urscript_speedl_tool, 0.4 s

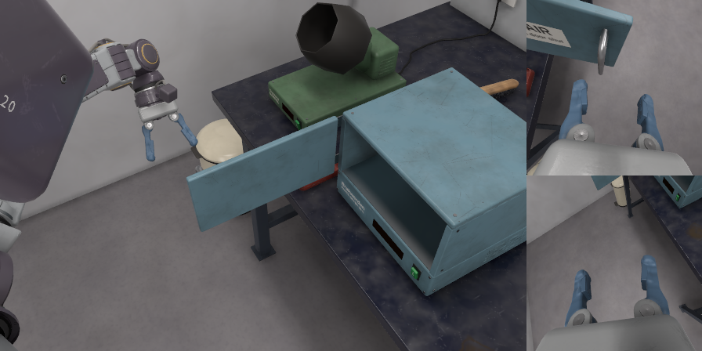R 52 550 92, -26 69 67, 96 8 28, 72. L -218 682 683, 28 75 -59, -91 1 -42, 72. Base. Camera 916, -4 75 66, 100 6 0

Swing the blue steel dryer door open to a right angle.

speedl(in_tool([0.000, 0.000, 0.000, 0.00, 0.00, 0.00]), a=5) # right
rq_move(0) # right
speedl(in_tool([-0.002, 0.012, -0.013, 0.00, 0.00, 0.00]), a=5) # left
rq_move(1) # left
set_base([0.000, 0.000, 0.000])
